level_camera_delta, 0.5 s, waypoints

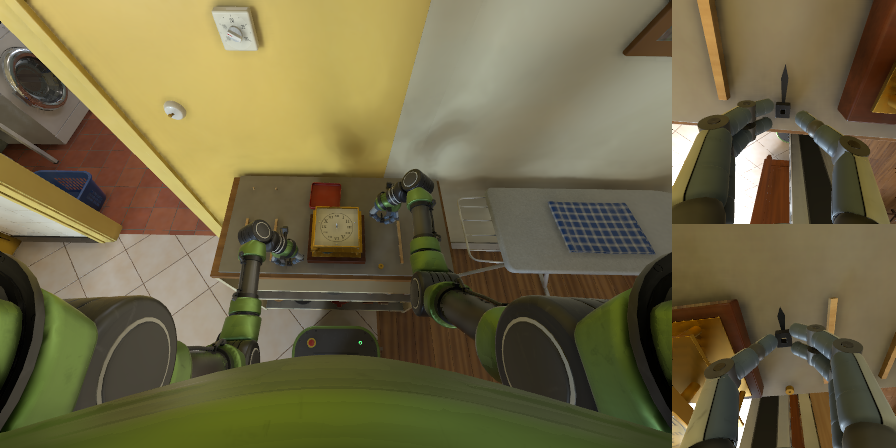R 179 866 462, 0 100 -1, 100 0 -4, 13, tips 0 -16 146, 12 15 147, -12 15 147. L -175 910 308, -3 100 -1, 100 3 -4, 24, tips 0 21 146, 12 -19 146, -12 -20 147. Base. Head 0 63. Camera 953, 0 89 45, 100 0 0

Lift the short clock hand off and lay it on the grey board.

R502558500501500499487t500503500i500497500m500498499 L500500500t500500500i500501500m500500500 B500500500
